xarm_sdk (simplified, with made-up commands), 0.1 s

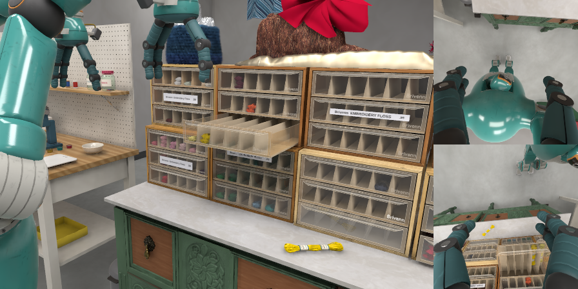R 287 -363 1370, 1 1 -100, 5 100 1, 107, tips 0 -63 146, 12 61 147, -12 61 147. L 300 -35 1335, 1 0 -100, 0 -100 0, 126, tips 0 75 145, 12 -74 147, -12 -74 147. Camera -201 -775 1391, 81 54 -24, 56 -83 1
right.set_servo_cartesian([286.9, -362.6, 1369.7, 179.6, 0.4, 176.9])
right.set_gripper_position(719)
right.move_thumb(0.0, -62.7, 145.9)
right.move_index(11.5, 61.1, 147.1)
right.move_middle(-11.5, 61.1, 147.1)
left.set_servo_cartesian([299.9, -35.1, 1334.7, 179.9, -0.8, 0.0])
left.set_gripper_position(850)
left.move_thumb(0.0, 75.1, 145.4)
left.move_index(11.5, -74.1, 146.5)
left.move_middle(-11.5, -74.1, 146.5)

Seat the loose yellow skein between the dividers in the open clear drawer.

right.set_servo_cartesian([310.7, -387.9, 1334.7, 179.0, 1.2, 172.7])
right.set_gripper_position(613)
right.move_thumb(0.0, -56.2, 145.9)
right.move_index(11.5, 49.9, 147.0)
right.move_middle(-11.5, 49.9, 147.0)
left.set_servo_cartesian([299.7, -13.0, 1324.9, 179.9, -2.0, 0.0])
